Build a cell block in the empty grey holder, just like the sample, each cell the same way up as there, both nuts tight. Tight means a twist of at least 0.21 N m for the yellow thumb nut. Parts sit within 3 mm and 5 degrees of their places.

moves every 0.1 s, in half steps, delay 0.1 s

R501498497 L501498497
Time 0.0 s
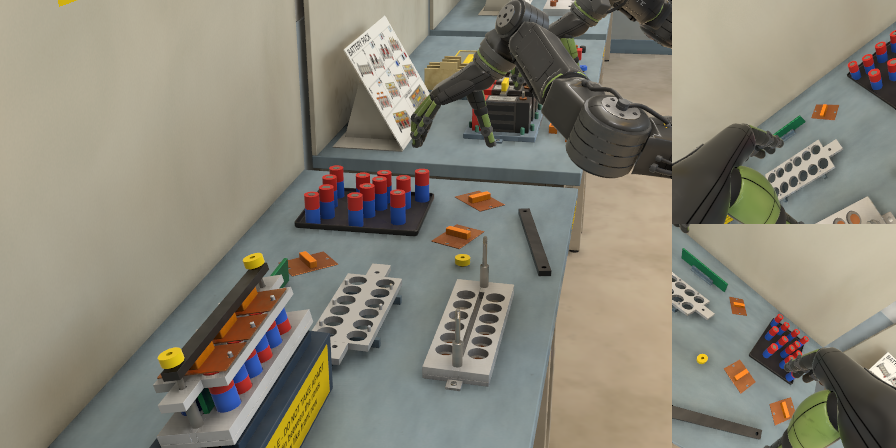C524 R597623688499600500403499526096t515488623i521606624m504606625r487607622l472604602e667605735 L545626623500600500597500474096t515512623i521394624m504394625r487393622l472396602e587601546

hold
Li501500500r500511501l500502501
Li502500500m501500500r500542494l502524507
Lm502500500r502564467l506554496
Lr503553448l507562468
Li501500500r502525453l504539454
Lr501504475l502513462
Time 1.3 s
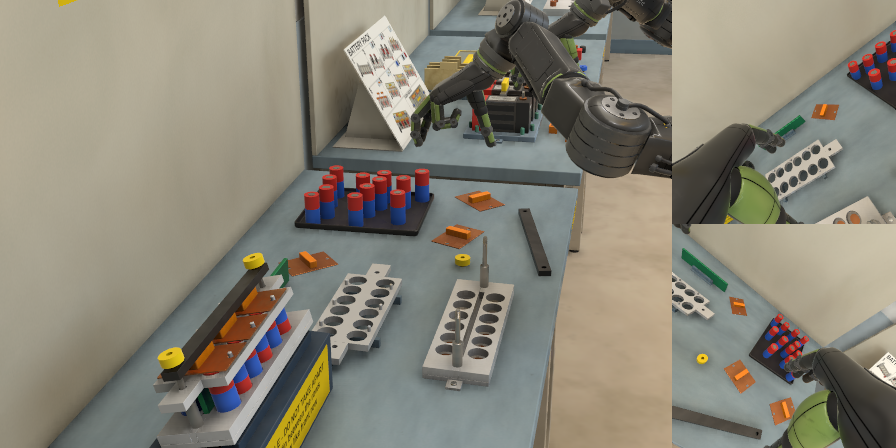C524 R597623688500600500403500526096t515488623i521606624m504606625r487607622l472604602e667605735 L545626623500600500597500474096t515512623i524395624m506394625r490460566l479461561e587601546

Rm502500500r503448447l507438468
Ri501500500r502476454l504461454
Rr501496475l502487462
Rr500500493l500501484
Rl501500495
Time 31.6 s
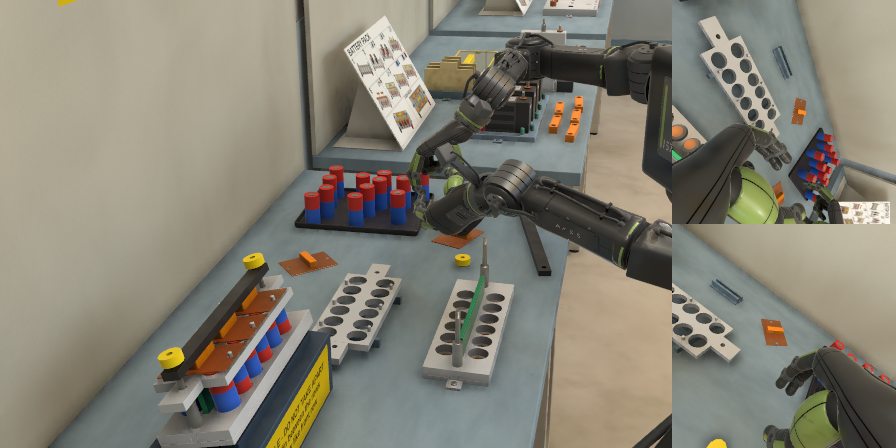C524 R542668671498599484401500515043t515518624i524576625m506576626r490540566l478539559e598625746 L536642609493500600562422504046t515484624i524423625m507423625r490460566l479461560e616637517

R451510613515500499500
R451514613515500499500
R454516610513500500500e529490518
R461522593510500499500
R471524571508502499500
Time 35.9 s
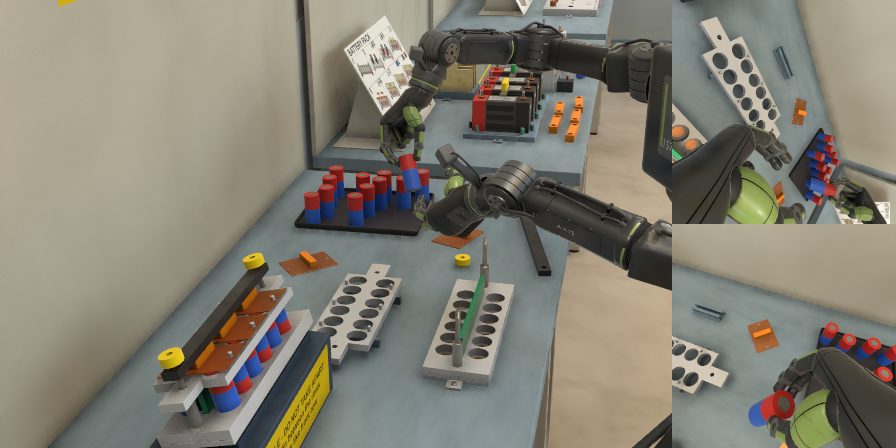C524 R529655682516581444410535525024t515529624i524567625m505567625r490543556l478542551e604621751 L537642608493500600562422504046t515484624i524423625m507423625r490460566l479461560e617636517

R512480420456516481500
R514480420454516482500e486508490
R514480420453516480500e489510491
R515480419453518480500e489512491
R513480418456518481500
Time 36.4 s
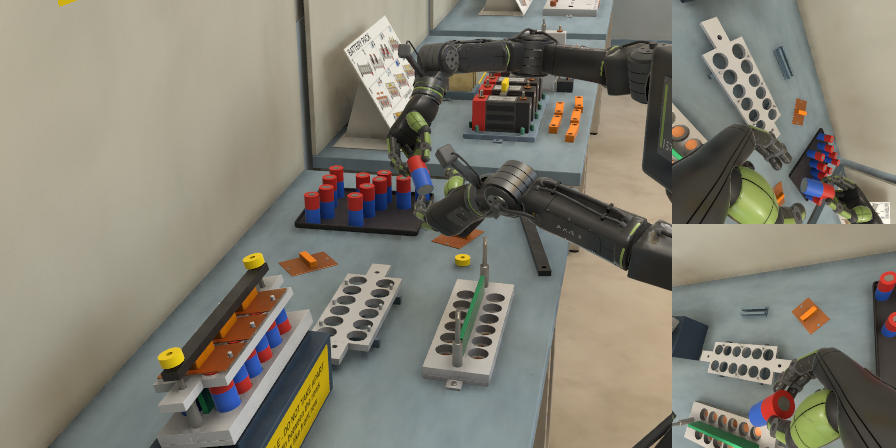C524 R532649659518546413423561517023t515529624i524567625m505567625r490543556l478542551e600624748 L537642608493500600562422504046t515484624i524423625m507423625r490460566l479461560e617637517

R514482420456516481500
R515482419456516481500
R515484425458516482500t502527489
R513486443468512487500
R509490463480508492500
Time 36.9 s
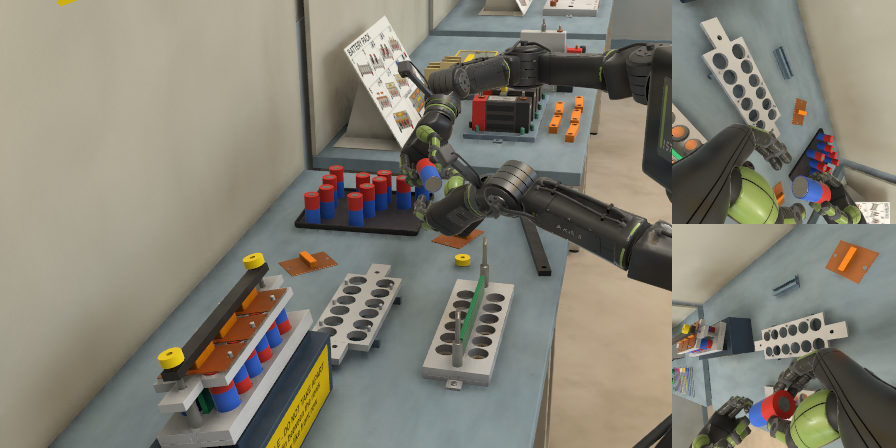C524 R535644639510510401435576501024t515529624i524567625m505567625r490543556l478542551e597629744 L537642608493500600562422504046t515484624i524423625m507423625r490460566l479461560e617637517

R504494482491504497500
hold
hold
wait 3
R503498501
hold
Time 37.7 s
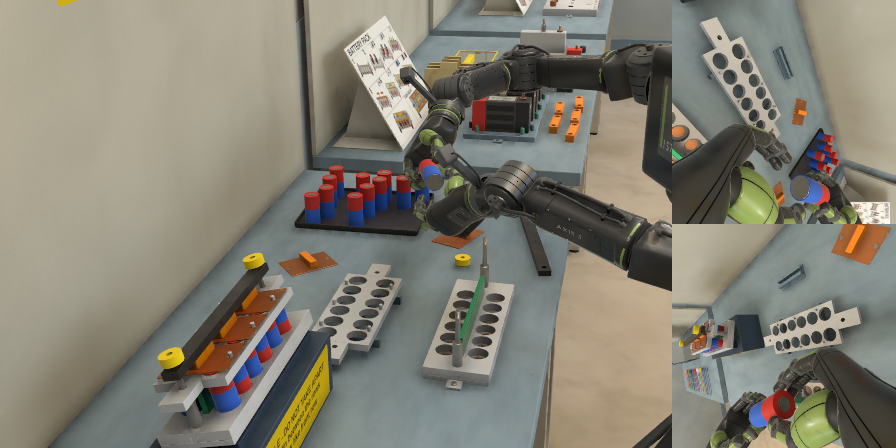C524 R535642635506500400438578496023t514529624i524567625m505567625r490543556l478542551e596630743 L537642608493500600562422504046t515484624i524423625m507423625r490460566l479461560e617637517

hold
Rt504528489
hold
L503498501
L502498506
L502498514500498500500
L502500525
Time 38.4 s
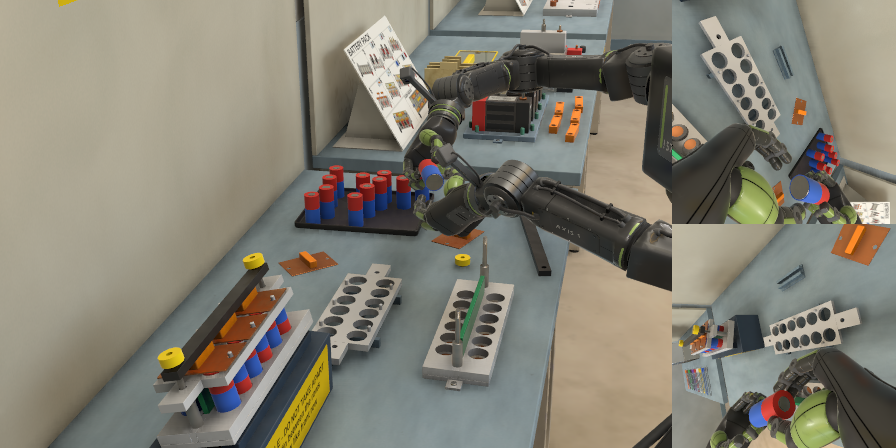C524 R535642635506500400438578496023t514529624i524567625m505567625r490543556l478542551e596630743 L537642609493500600562422504046t515484624i524423625m507423625r490460566l479461560e616637517

L503500535502498499500
L502500539502498499500
L501498535t500494500i500506500m500506500
L500498525t500488500i500512500m500512500
L501498515t500488500i500512500m500512500
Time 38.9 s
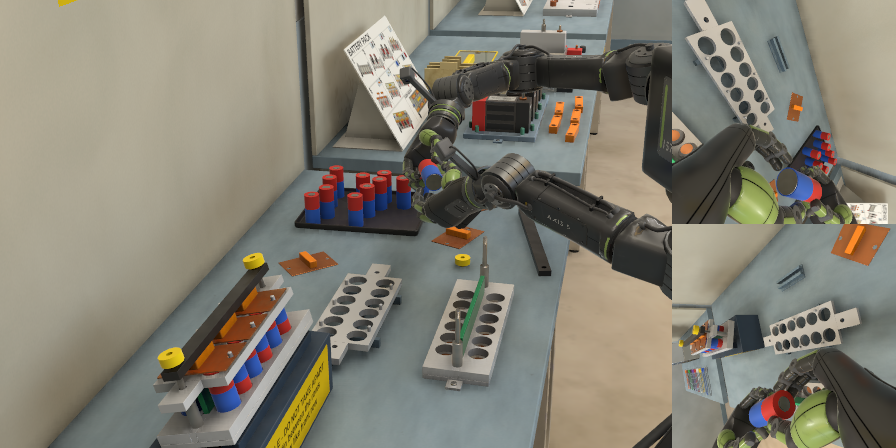C524 R535642635506500400438578496023t514529624i524567625m505567625r490543556l478542551e596630743 L536643618492499600561421504044t515483624i524424625m506424625r490460566l479461560e612636521

L502498506t500489500i500510500m500510500
Lt500501500i500501500m500501500
Lt501489497i499505498m499505497r500500499l500500499
Lt502477492i498510496m499510495r500500497l501500497
Lt503469488i498515495m499514494
Rt502522493i498488497m500488496 Lr500500497
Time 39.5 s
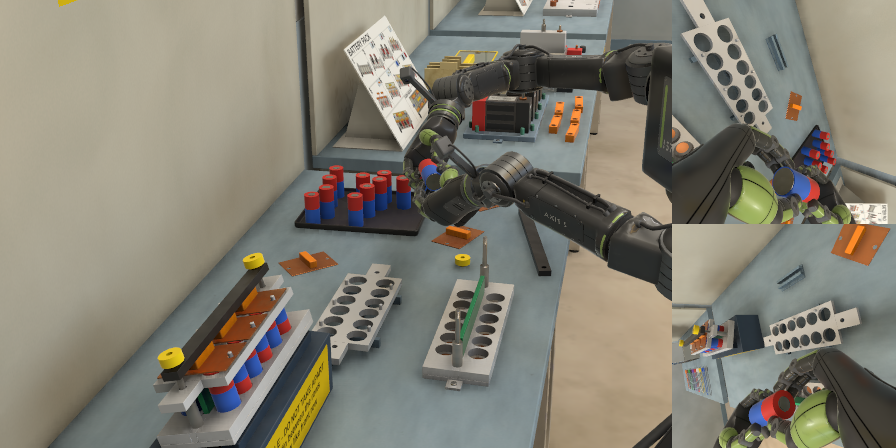C524 R535642635506500400438578496023t514529624i524567625m505567625r490543556l478542551e596630743 L536643620491499600561421505025t515473624i524434625m506434625r490460565l479461559e611636522

Rt501507498i499496499m500496499 Lt503470489i498517495m500516494r500500497l501500497
Rt500499500i500501500m500501500
Rt500497500i500503500m500503500 Lr500500497
Rt500496500i500505500m500505500 Lt503471489i497516495m499515494r500500497l500500498
Rt501490500i500510500m500509500r500498504l501498503 Lt503473490i497515495m499514494l500500498
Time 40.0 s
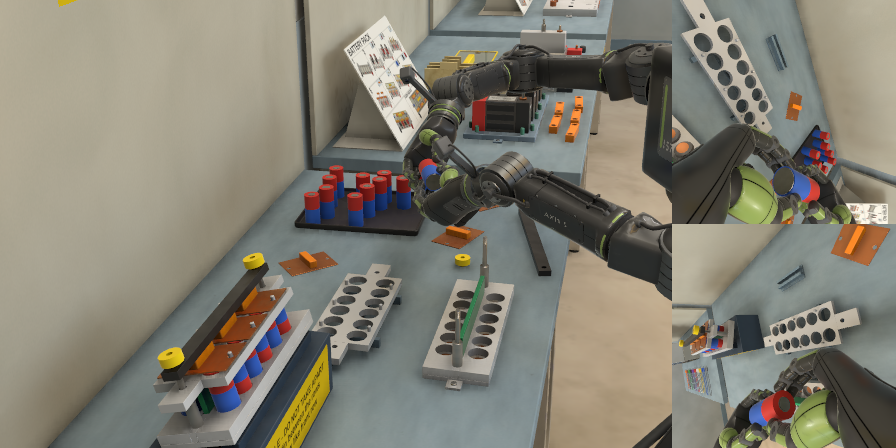C524 R535642635506500400438578496028t514526624i524569625m505569625r490543556l478542551e596630743 L536643620492499600561421505023t515473624i524434625m506434625r490460561l479461555e611636522

Ri500507500m501508500r500499504l500499503 Lt503474491i498514496r500499497
Rt501494500i500503500m501503500r500498507l501498505 Lt503475491m500513495l500499498
Rr500500504l500499503
Lt503476492r499499499
Rt500500501r500500502l500500502 Li497513496m500512495l500499499
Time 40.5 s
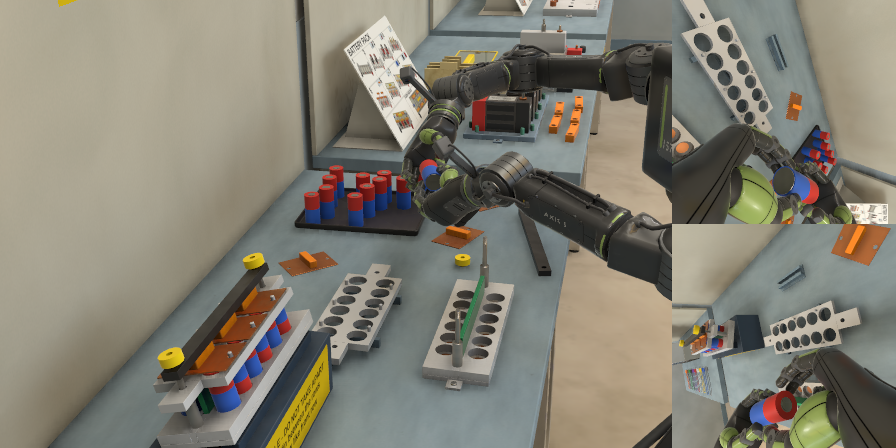C524 R535642635506500400438578496044t515517624i524576625m506576625r490541562l478540556e596630743 L536643620492499600561421505023t515473624i525434625m506434625r490459557l479460552e611636522

Rr500500502
R503498501r500500502 Lt503477493r500498499l500499500
R502498512r500500502l500500502 L503496495m499512496l500499500
R501498527 L504496488t503477492e504496494
R497500549505498503500r500499501l501500501 L506498479497502503500e509494489
R491504568510494505500r500499501 L506500473492506507500
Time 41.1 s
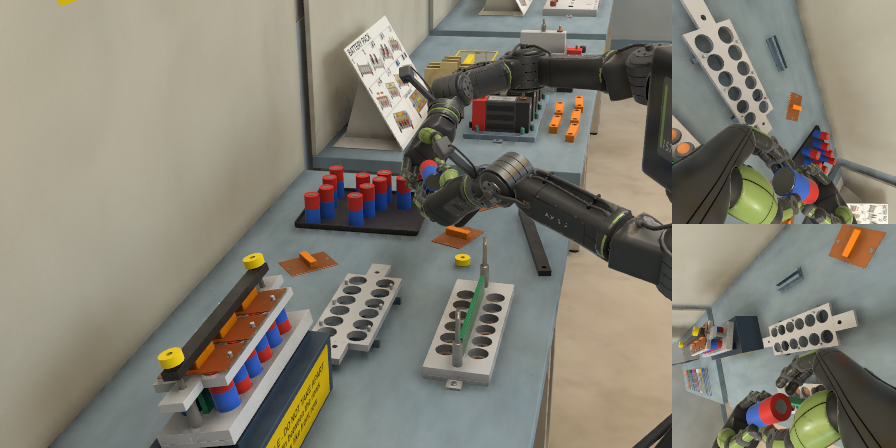C524 R535642637506500400438578496044t515517625i524576625m506576625r490541565l478540558e598630745 L536643619492499600561421505024t515473624i523434625m506434625r490457556l478458551e612636521

R481510576523490511500l501499501 L502504468483514512500t503475491m500512495
R473516572535486516500 L502504468475520519500
R468518568542484518500e490482495 L501508470468524523500i498514495m500513495
R465522566547484520500e484482490 L501508470464528525500
R465522566547484522500e484482490 L503508470462530525500t503474491
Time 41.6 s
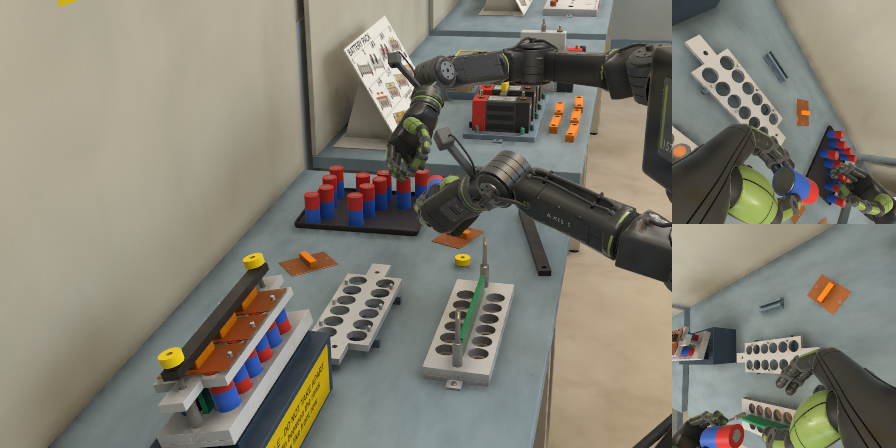C524 R529647657515525404430571508044t515517625i524576625m506576625r490540566l479539560e601628748 L537645611504518598572432509024t515473624i523434625m506434625r490457556l478458551e613634520

R467522566547484520500 L505508471462528525500
R468520563547484520500 L506506473464528526500
R470522563547484520500 L504508473464528526500
R468524563547484520500 L504510473462528525500
R468524561547482520500 L504510473462528525500
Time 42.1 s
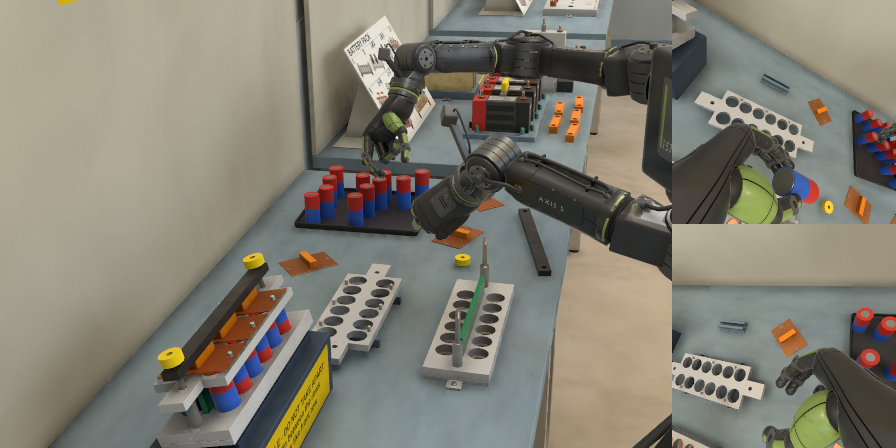C524 R519655676519566427416549522044t515517625i524576625m506576625r490540566l479539560e597624746 L537650603520553582589454508024t515473624i523434625m506434625r490457556l478458551e611629520

R469524561547482520500 L504508473463528527500
R470524563547484520500 L506508473463528527500
R469524561545484521500 L508508474462528525500
R469526561545484521500 L508510474464528525500
R471528558545484521500 L508512474464528525500e501482497
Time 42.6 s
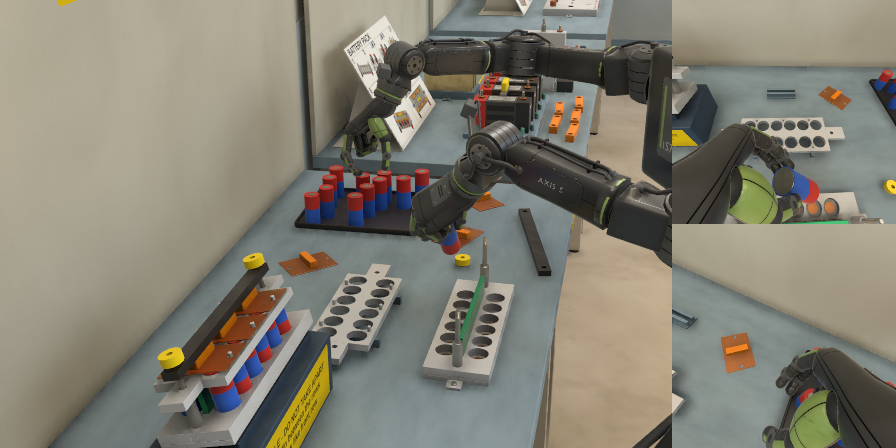C524 R510664695513593465405522523044t515517625i524576625m506576625r490540566l479539560e595623744 L538654595522583551597478495024t515473624i523434625m506434625r490457556l478458551e610624521

R474532555542484520500 L508512474462528525500e501482497
R480538542533488517500e500506500 L507510477463530527500e505482496
R489544529523492511500e500500500 L509514476464528525500e506492494
R496534514513496506500e497506497 L508516479468524523500
R501528504 L510530480473522520500
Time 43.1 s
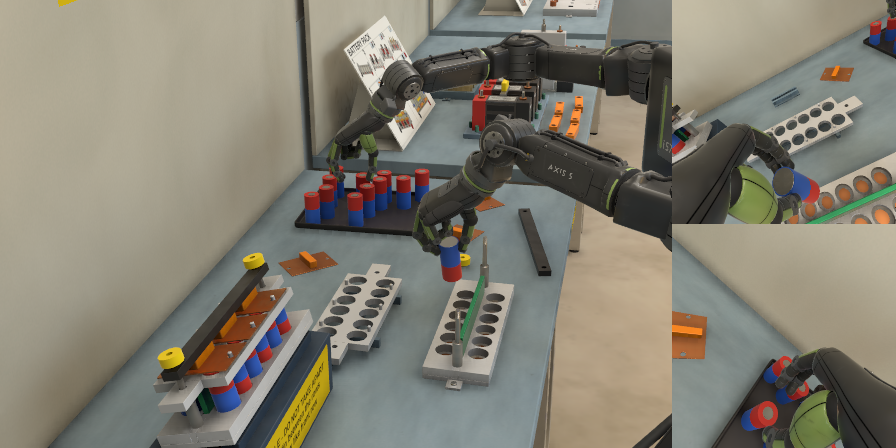C524 R503673709501600496401501515044t515517625i524576625m506576625r490540566l479539560e595624744 L539658588511598518597494476024t515473624i523434625m506434625r490457556l478458551e612620519

R503512497 L506542487483514512500
R503502497 L504552492491506505500
L503544497
L504530499
L504512499
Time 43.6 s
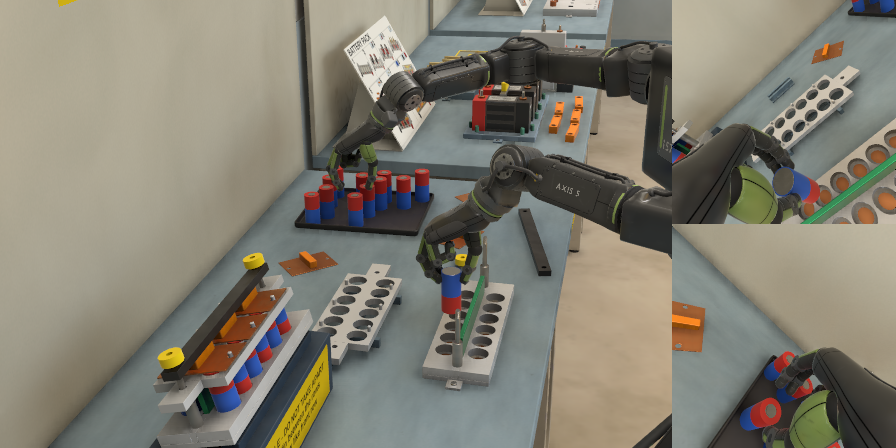C524 R502678710499600500401499514044t515517625i524576625m506576625r490540566l479539560e595626744 L540669584500600499593500463024t515473624i523434625m506434625r490457556l478458551e613624518

hold
Lt502474491
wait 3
R501496497 L501496497
hold
hold
R503496497 L502496499
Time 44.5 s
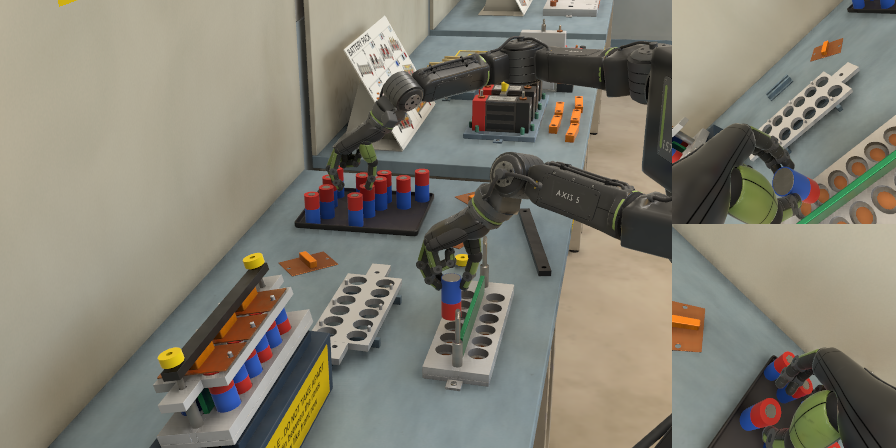C524 R502678710499600500401499514044t515517625i524576625m506576625r490540566l479539560e595626744 L540672584500600499593500463024t515473624i523434625m506434625r490457556l478458551e613625518

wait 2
R502504499 L503504497
R504512499 L503512497
R504524499500502500500 L501520497
R504532499t500507500i500494500m500494500 L502526499503500501500
R504528499t500513500i500488500m500488500 L502530499
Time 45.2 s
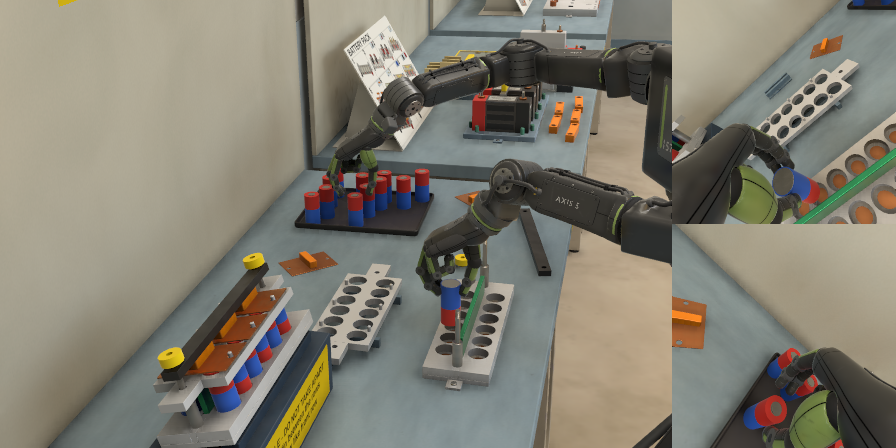C524 R502682710499600500401500515044t515518625i524576625m506576625r490540566l479539560e595627743 L539675583500600500593500463024t515473624i523434625m506434625r490457556l478458551e613626518

R504518501t500513500m500488500 L503528497
Rt500504499i500499500m500498499 L504520499
Rt501512496i499497499m500495497r500500498l500501498 L504516499
Rt502524491i498492497m499489495r500500497l501500497 L502514499
R502498499t503530488i498486496m499485494 L502516499
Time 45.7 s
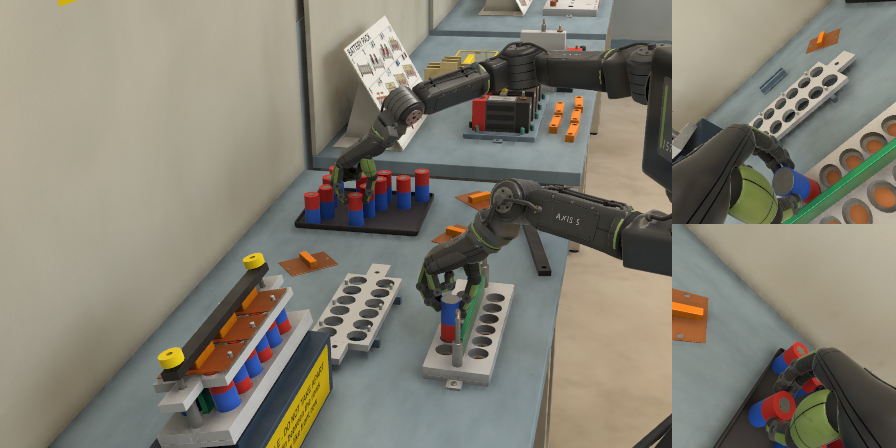C524 R503686710499600500401499515026t516528624i524568625m506569625r490540565l479539559e595628743 L539682583499600500593501463024t515473624i523434625m506434625r490457556l478458551e614630518

Rt502525491i498488496m499486495r500500497l501500497 L502514499
Rt501519494i499490497m500487496r500500497 L502510499
R502486499l500500497 Le498496501
R502472499r500500497l500500498
R501446497t501521493i498489497m500487495l500500498
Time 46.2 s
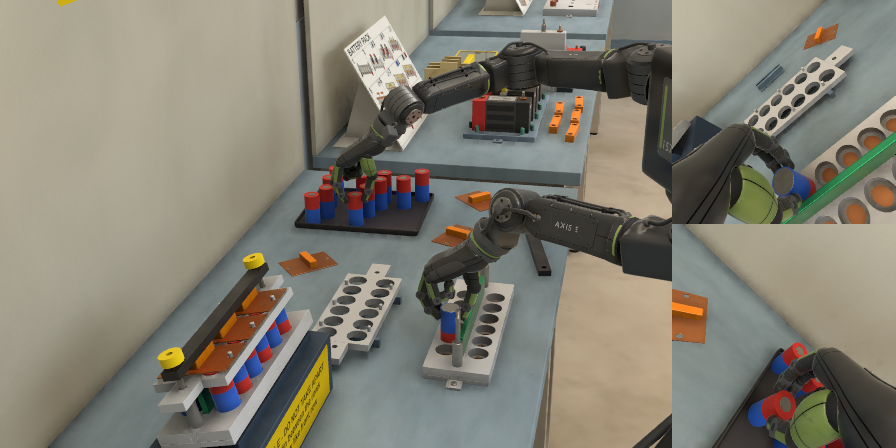C524 R503685711500600500401500515024t516529624i524567625m506568625r490540561l479539555e595628743 L539685583500600500593501463024t515473624i523434625m506434625r490457556l478458551e614631518

R503426497t500520494i498490498r500501497l500501498
R503416497t501523492i498489497m500486495l500501498 L503498497
R504420499t501526490i498487496m500485494r500501498
R504440499t502530488i498486495m500484493r500501498l500501499
R502462499l500501499
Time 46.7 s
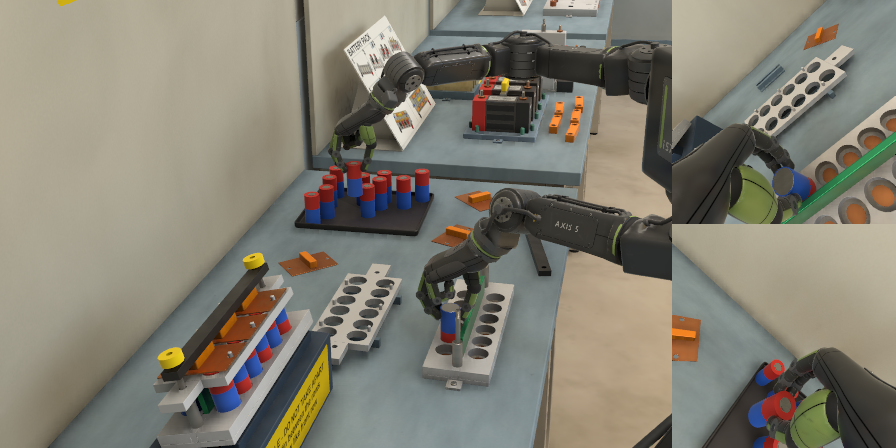C524 R503667711499600500401499515024t515528624i523566625m506568625r490541558l479540552e596623744 L539685583499600500593501463024t515473624i523434625m506434625r490457556l478458551e614631518

R501482497r500501499
R501490497r499501499l500501499
hold
hold
R506496481500498500500e494492496 L504496499t501480494i499511497m500510496
R512494460t502528489i499487496r500501500 Lt500493498i500504499m500503499
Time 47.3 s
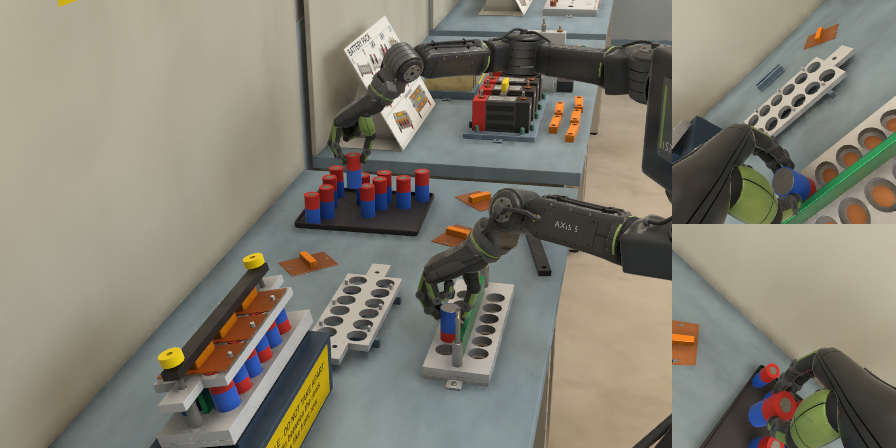C524 R503664711499600500401499515024t515529624i523566625m507568625r490542556l478542551e595622744 L539686583500600500593501463024t515473624i523434625m506434625r490457556l478458551e614631518

R522494425500494500500 Lt500501500i500499500m500499500
R529494398500492500500 L501496497t500503500i499497500m500497500
R532494380500490500500 Lt500504500i499495500m500495500
R532492374502490499500 L502494499t501505500i500493500m500494500r500502503l500502504
R534494373502490499500i497489497e457494451 L504488499i501496500r500503504l500501503
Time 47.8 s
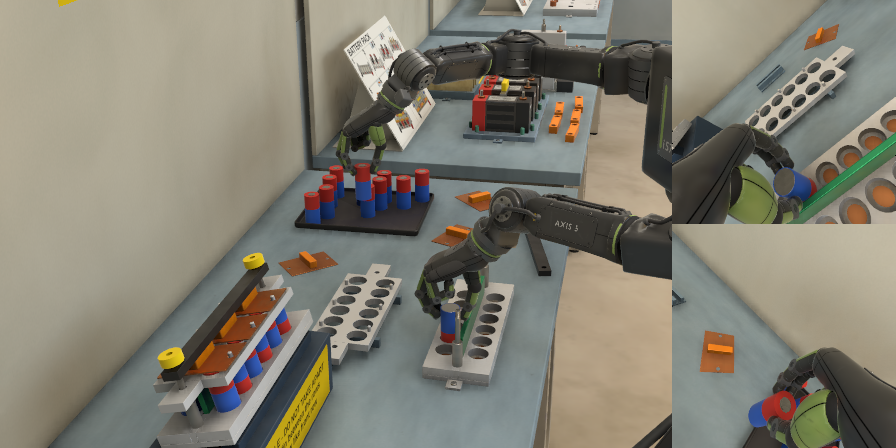C524 R508663690499600500400499509023t515529624i525565625m507568625r490543556l478542551e590622739 L539685583499600500593501463030t514476624i523431625m506431625r490457556l478458551e614631518

R534494373500490500500 L504476499t501502500m500498500r500501505l501502506
R535492375500490500500t503527490 L503458495502498499500r500501503l501500503
R536492372500490500500 L503446491507496496500t500504500i500496500m500496500l500500503
R534494373500490500500e455496420 L502448480516490491500r500500502l500500502
R534494373500488500500e459494414 L500458468524482484500r500500502e513486487
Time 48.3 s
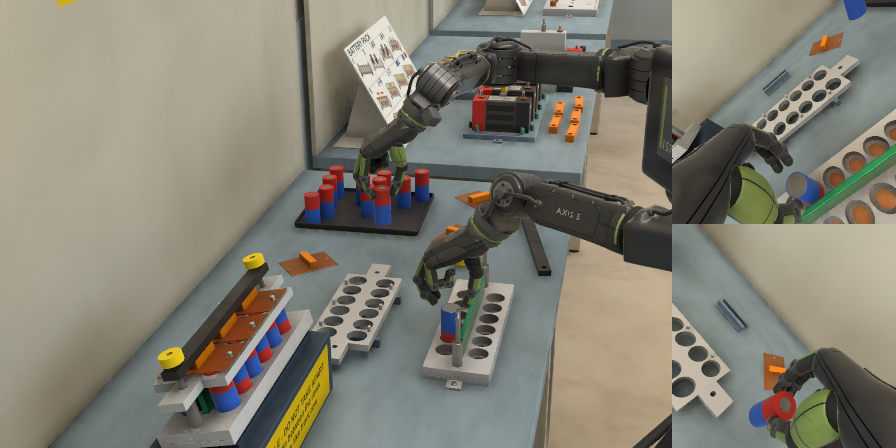C524 R517662655500600500400500500024t515529624i524566625m507568625r490543556l478542551e578621723 L539677583501600503594500465039t515480624i524427625m506426625r490459561l478460557e614628517

R535492375500490500500e463498407 L499464460530476477500r500500502
R533492376500490500500e469494405 L500464456534474476500r500500502l501500501
R533498377500490500500 L502472455536474475500r500500502
R535492377501490502500 L502472455536474475500r500500502
R535490377499490503500 L503470457536472475500l500501501
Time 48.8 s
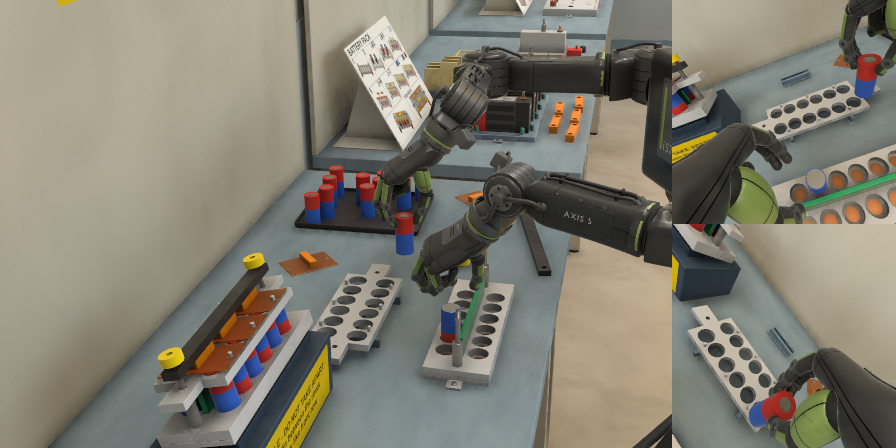C524 R525662621500600501400500490024t515529624i524566625m507568625r490543556l478542551e569620698 L540668573516593532598489484046t515484624i524423625m506423625r490459564l479460559e620626512

R533492377498490501500e497494389 L503472457536472474500
R531494378500490500500e505490387 L503472457536474474500
R532496380500490500500e514492388 L503472457536474475500
R531506395498490501500e518502401 L505476458536474474500
R526510413499492503500 L503470459534472476500
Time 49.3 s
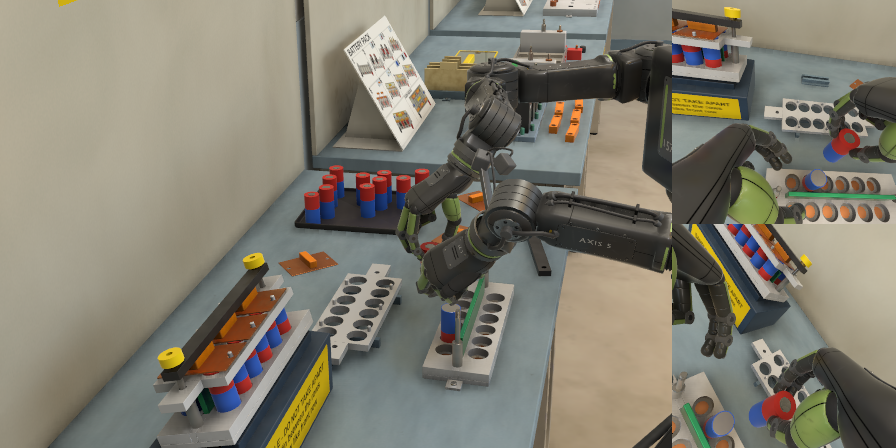C524 R534661587500600501402500481024t515529624i524566625m507568625r490543556l478542551e569619668 L540660562523571566595468501046t515484624i524423625m506423625r490460566l479461560e625627509

R517532448 L504472461534472476500
R507546477498498501500 L504472461536474474500
R501542496 L505474463536474474500
R501528502 L506474462536472475500
R503512503 L508474460536472475500
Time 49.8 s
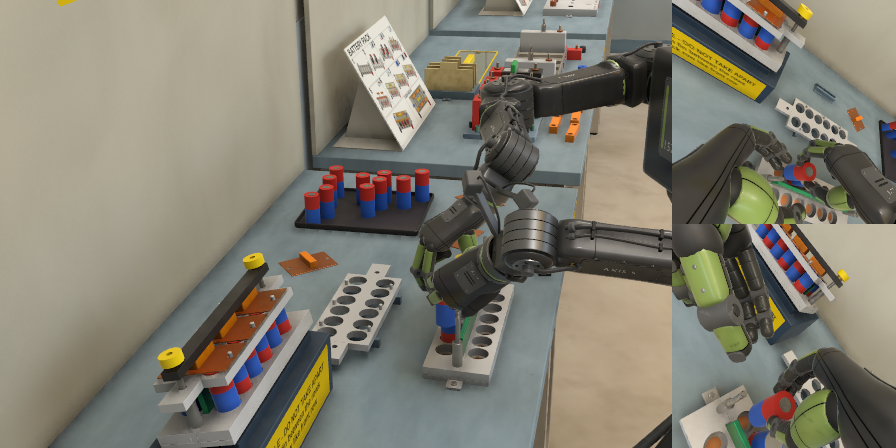C524 R537670573499600501403500477024t515529624i524566625m507568625r490543556l478542551e573623656 L541652551517539590583445509046t515484624i524423625m506423625r490460566l479461560e629629507

R503502503 L508474460534474476500
L507474464534476476500
R501496504 L506476468530476477500
L506482479524482484500
L504486488516490491500
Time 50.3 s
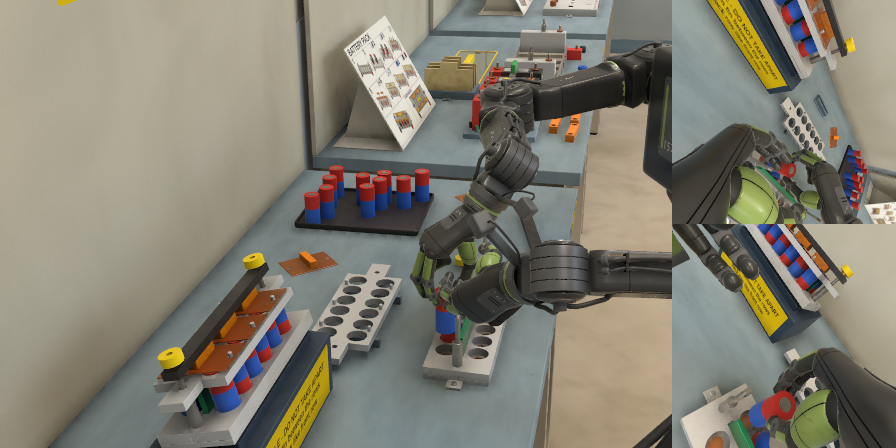C524 R537672573499600501403499477024t515529624i524566625m507568625r490543556l478542551e573625656 L541644541498507600566425506046t515484624i524423625m506423625r490460566l479461560e635630504

L503494495507496496500
hold
hold
hold
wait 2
R502498506 L504496507
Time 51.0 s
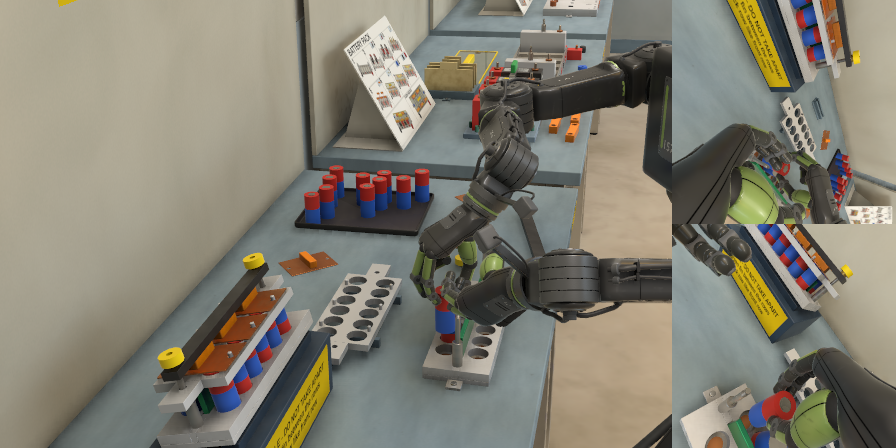C524 R537672573499600501403499477024t515529624i524566625m507568625r490543556l478542551e573624656 L541643539493499600562422504046t515484624i524423625m506423625r490460566l479461560e636630503

R503498508 L505498509
hold
L501498504
hold
hold
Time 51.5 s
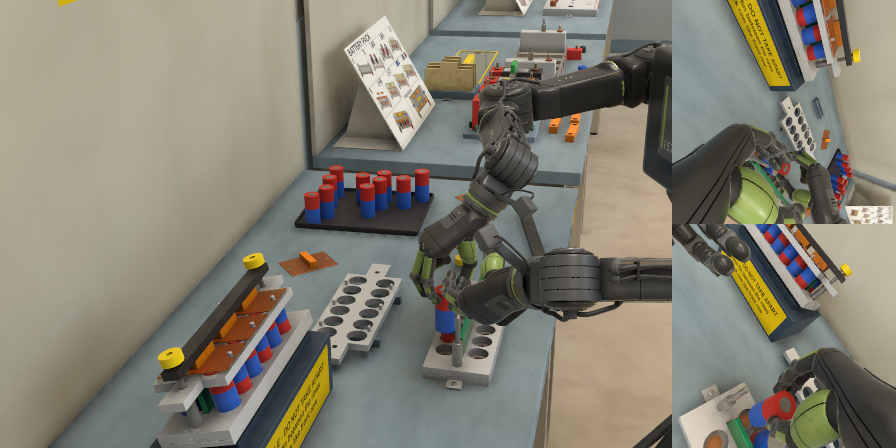C524 R537672574499600501403499477024t515529624i524566625m507568625r490543556l478542551e572625657 L542643540493499600562422504046t515484624i524423625m506423625r490460566l479461560e637630503

R503500501
R503506503
R503516503 L503496503
R503524503
R503526503
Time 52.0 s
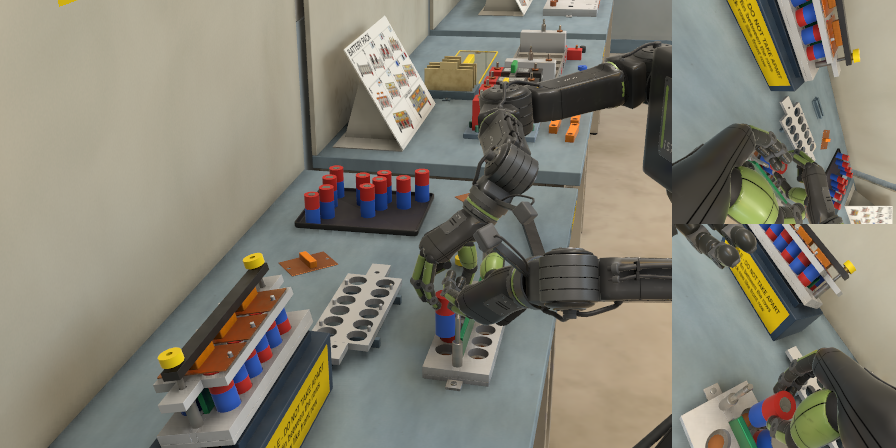C524 R537675574499600501403500477024t515529624i524566625m507568625r490543556l478542551e573626657 L542643540493500600562422504046t515484624i524423625m506423625r490460566l479461560e637630503

R503526503
R503524503
R503518503499498503500
R501514504e501506496
R501514504500500500500e502502493
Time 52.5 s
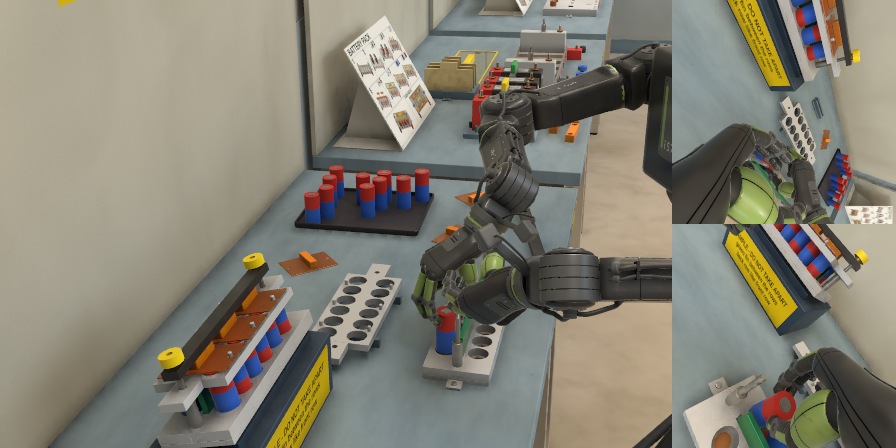C524 R537682574498600500403498476024t515529624i524566625m507568625r490543556l478542551e573630657 L542643539493499600562422504046t515484624i524423625m506423625r490460566l479461560e637630503

R503512503 Le498494501
R503510501
R501506502
R501502504
hold
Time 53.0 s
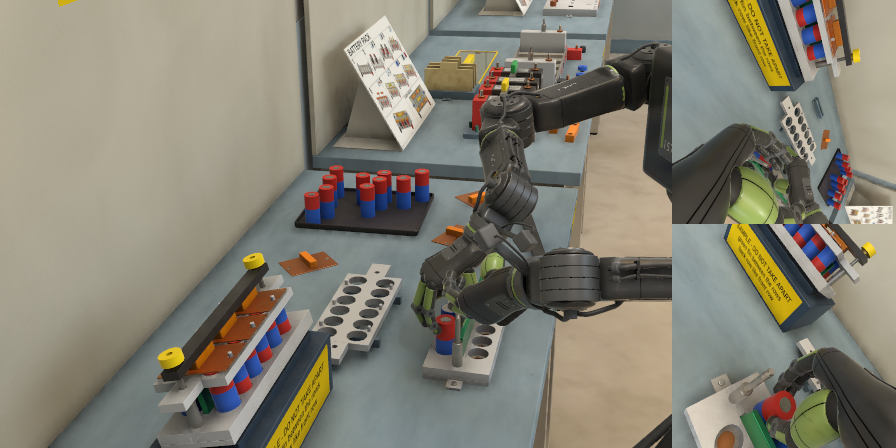C524 R537685574499600501403499477024t515529624i524566625m507568625r490543556l478542551e573631657 L542643539493499600562422504046t515484624i524423625m506423625r490460566l479461560e637629503

Rt503526491i499488496m498484494
Rt502525491m498485494
Rt501512497i499494499m499493498
Rt500499500i499501500m501500500
Rt500498500i499503500m501503500
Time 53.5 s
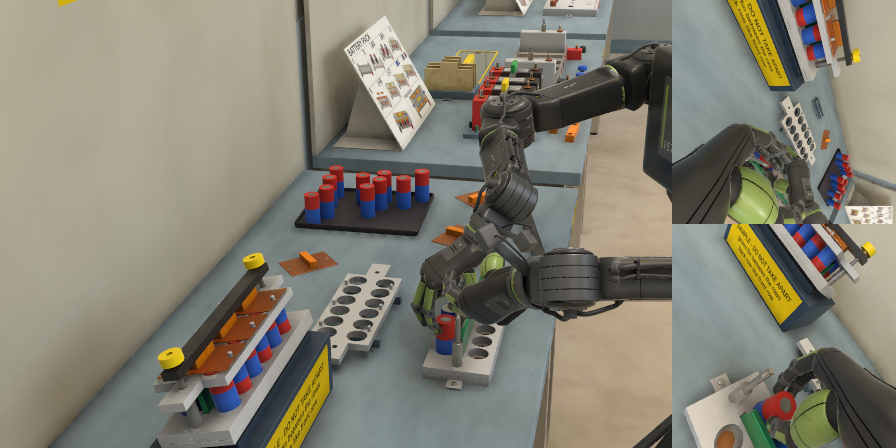C524 R537685574499600500403499477024t515528624i524566625m505568625r490543556l478542551e573631657 L542643539493499600562422504046t515484624i524423625m506423625r490460566l479461560e637629503

Rt500496500i500505500m501504500
Rt500493500i500507500m501506500r500499502l500499502
Rr500499504l500499503
Rt500496500i500502500m500501500r500497505l501498506
Rt500499500r500499506l501499504
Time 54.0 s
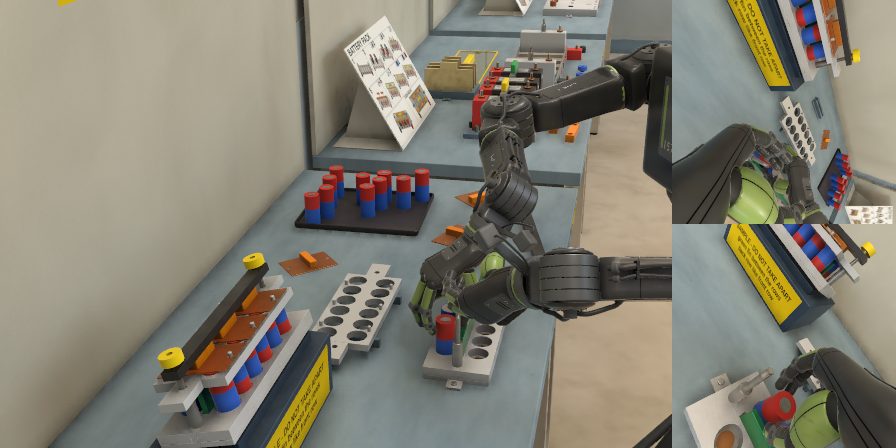C524 R537685574499600501403499477039t515520624i524574625m507575625r490542559l478541553e573631657 L542643540493499600562422504046t515484624i524423625m506423625r490460566l479461560e637629503

Rl500500503
Rt500501500m500499500r500500504l500500502
R503496501r500500502
Rr500500502
R503488503l501500501
R501476504t500498500i500502500m500502500
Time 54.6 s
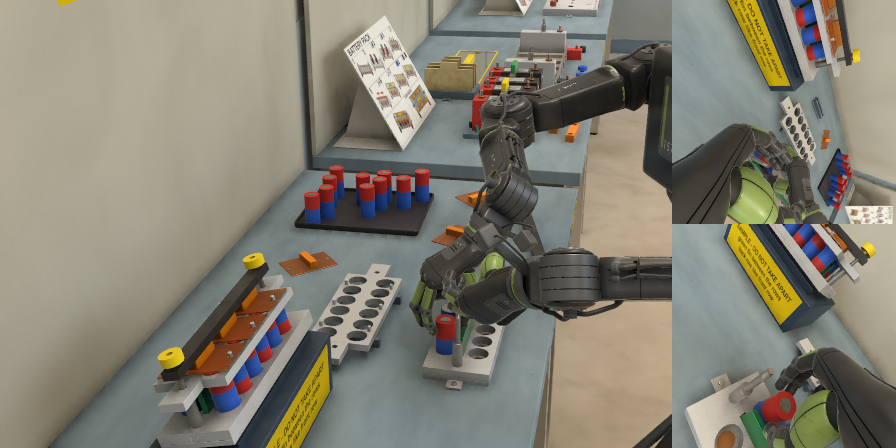C524 R537685574499600501403499477037t515521624i524573625m507573625r490540565l478540558e573631657 L542643540493499600562422504046t515484624i524423625m506423625r490460566l479461560e637629503

R499462515t500497500i500503500m500503500
R495452531500502500500l500499501
R489458563500506500500 L501496515
R485476595500508500500e479488583 L499496534
R480488618500508500500e481494603 L497498566
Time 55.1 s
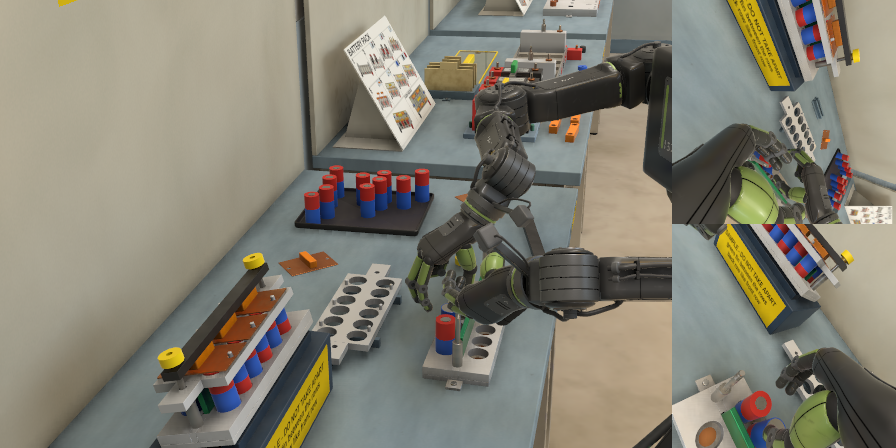C524 R537677578498600500403499478043t515518624i524576625m507576625r490540566l479539559e571627664 L542643540493499600562422504046t515484624i524423625m506423625r490460566l479461560e637629503

R477494628499508498500e489494613 L497498600
R477496630499508498500 L496496621
R479496629500510500500 L495496630
R479496627502510499500 L494496628
R477496628502510499500e521494603 L495496624e458492520
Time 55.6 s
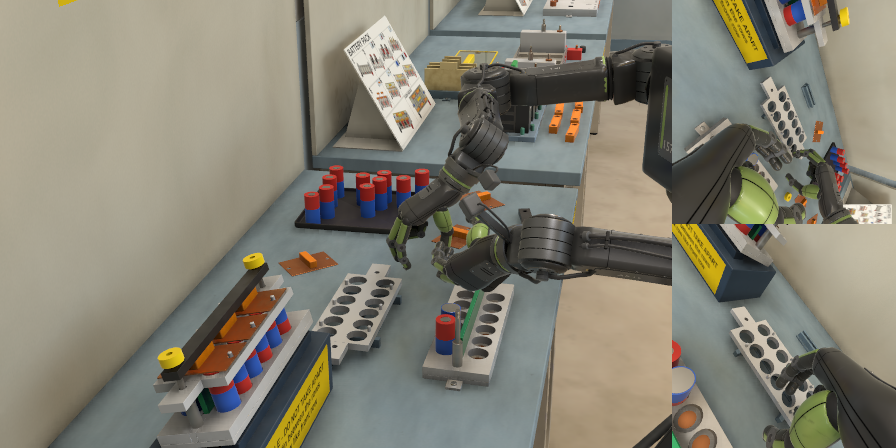C524 R530675614498600500401498487043t515518624i524576625m507576625r490540566l478539559e569626694 L540643566493500600562422504046t515484624i524423625m506423625r490460566l479461560e634631505

R477496628499510498500e529492600 L496498602e462490519
R479494627499508498500e536494598 L499498572
R479496627500508500500e543498593 L500498538
R478494625500510500500e547496586 L502496514
R478496625500510500500e548490577
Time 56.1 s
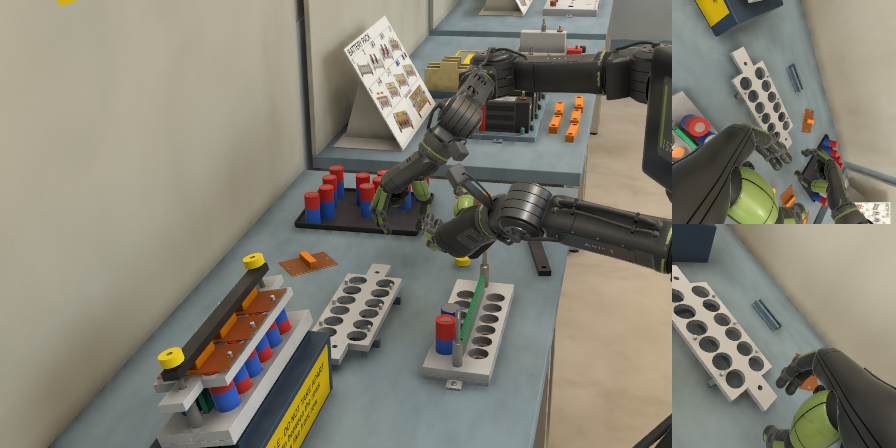C524 R524674645499600500400499494043t515518624i524576625m507576625r490540566l478539559e578625722 L538643589494499600562422504046t515484624i524423625m506423625r490460566l479461560e626629509

R478496625502510499500
R478494625502510499500
R477494628500510500500
R477498628500508500500
R478496625500510500500
